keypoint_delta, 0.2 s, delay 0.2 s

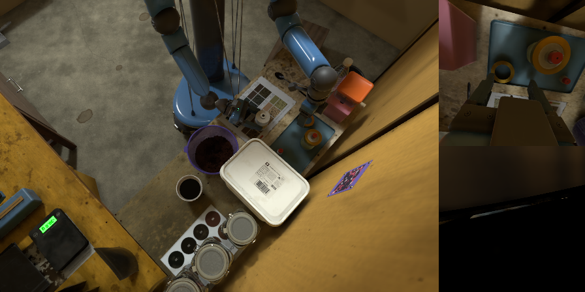R 165 917 429, 93 26 -28, 29 0 96, 55. L 340 874 428, 9 99 -9, -68 0 -73, 74. Base. Camera 952, 0 94 33, 100 0 0

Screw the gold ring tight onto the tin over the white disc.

R499502501503501509498501490 L507508500494501506495500506 B500500500
